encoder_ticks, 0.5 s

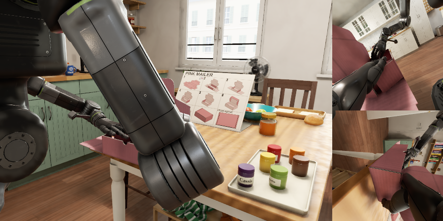R joints 10 32 -39 100 -133 32 94, 450 -94 35, 77 4 -63, -10 99 -6, 16, tips 15 31 124, 21 62 125, 4 62 125, -13 63 122, -27 66 109. L joints 40 39 -73 65 139 -58 -101, 389 124 2, -15 -47 -87, -9 88 -46, 27, tips 51 -105 74, 26 -141 100, 4 -154 101, -17 -145 98, -40 -123 85. Torso joints 351. Base. Camera -186 -553 353, 78 58 -22, 60 -80 1
2167,2407,1606,3191,532,2414,3121,16,15,31,124,21,62,125,4,62,125,-13,63,122,-27,66,109,2507,2488,1218,2782,3627,1386,903,27,51,-105,74,26,-141,100,4,-154,101,-17,-145,98,-40,-123,85,351,0,0,2048

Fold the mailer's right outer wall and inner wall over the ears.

2162,2405,1600,3176,534,2388,3102,16,15,31,124,21,60,124,4,62,125,-13,63,122,-27,66,109,2506,2483,1217,2772,3629,1381,903,26,51,-104,74,26,-140,100,4,-153,102,-17,-144,98,-40,-123,85,351,0,0,2048
